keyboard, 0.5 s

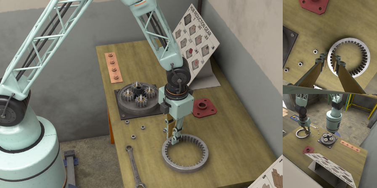R 117 1105 1015, -1 100 0, 54 1 -84, 19. Camera 1938, -1 65 76, 100 1 0

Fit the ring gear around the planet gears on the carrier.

> a4 r89 w6 q1 x19
